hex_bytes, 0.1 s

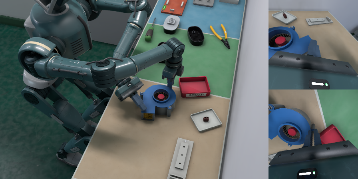R 139 990 890, 0 100 1, 45 0 89, 8. L 17 992 760, 59 46 -66, -75 0 -66, 0. Base. Camera 1062, -2 76 65, 100 2 0

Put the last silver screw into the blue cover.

8047FA8008007FFA90F3A800800800800800800FFF800800800
